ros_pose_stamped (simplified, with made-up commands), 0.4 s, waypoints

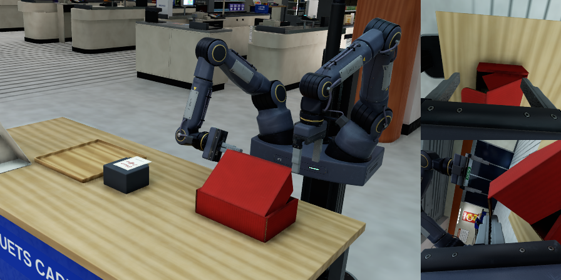R 435 -120 168, 10 100 0, 38 -4 -92, 2. L 510 147 221, 0 0 -100, 99 -11 0, 110. Base. Camera 1715 578 702, -80 -50 -32, -55 84 5
right_pose: {position: {x: 0.4347, y: -0.1196, z: 0.1679}, orientation: {x: -0.699, y: -0.104, z: -0.173, w: 0.686}}
right_gripper: {position: 0.0021}
left_pose: {position: {x: 0.5102, y: 0.1469, z: 0.2213}, orientation: {x: 0.744, y: 0.668, z: -0.001, w: 0.000}}
left_gripper: {position: 0.1099}
base: {forward: 0.0000, left: 0.0000, turn_left: 0.000}

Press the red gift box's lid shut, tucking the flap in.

right_pose: {position: {x: 0.4441, y: -0.1209, z: 0.1304}, orientation: {x: -0.626, y: -0.328, z: -0.392, w: 0.590}}
right_gripper: {position: 0.0004}
left_pose: {position: {x: 0.4987, y: 0.0378, z: 0.2152}, orientation: {x: 0.744, y: 0.668, z: -0.001, w: -0.001}}
base: {forward: 0.0000, left: 0.0000, turn_left: -0.001}
